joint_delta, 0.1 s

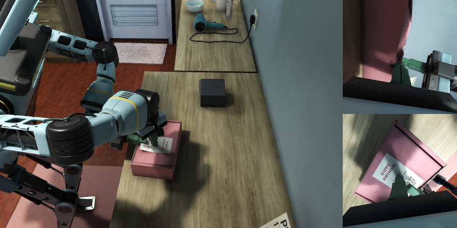R joints 133 30 -119 95 -80 68 -65, 543 -167 88, 6 -1 -100, -81 -58 -4, 0. L joints 108 -11 -119 95 1 -92 -154, 502 -154 83, 95 -24 -20, 19 -5 98, 1. Torso joints 399. Base. Camera 565 -864 914, 5 71 -70, 99 -10 -3

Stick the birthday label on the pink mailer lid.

R482491502454502499467501 L503497498502488494503499 B500500500
